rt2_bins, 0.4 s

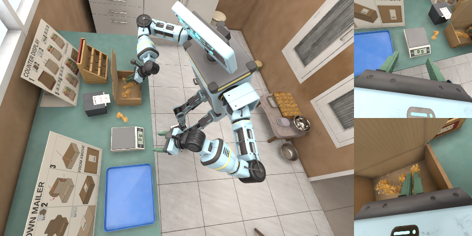R 512 -237 62, 64 -31 -70, -43 -90 1, 6. L 511 274 208, 55 -45 -70, -64 -77 -1, 72. Base. Camera 674 515 987, -34 -37 -87, -90 40 18

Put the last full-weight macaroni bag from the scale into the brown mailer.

0 128 128 128 128 128 128 150 128 128 128 128 128 128 87 128 128 128
